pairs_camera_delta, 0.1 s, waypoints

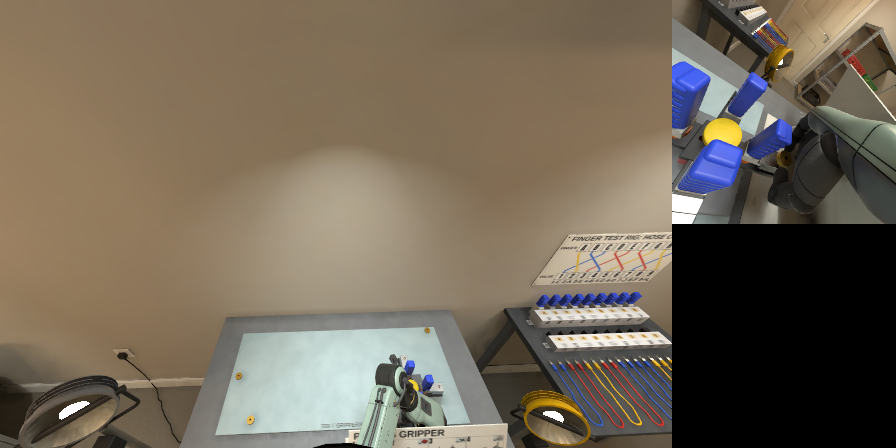R 265 630 761, -4 87 48, 97 15 -19, 17, tips 22 31 129, 23 81 131, 8 52 89, -13 48 79. Base. Camera 1071, 0 -80 -60

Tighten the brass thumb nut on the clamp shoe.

position x=+0 y=+0 z=+0 rotation rx=-0.7 ry=-0.7 rz=-0.4 grip=+1 thumb thumb_x=+0 thumb_y=+0 thumb_z=+0 index index_x=+0 index_y=+0 index_z=+0 middle middle_x=+0 middle_y=+0 middle_z=-1 ring ring_x=+0 ring_y=+0 ring_z=-1 | base forward=+0 left=+0 turn_left=+0.0
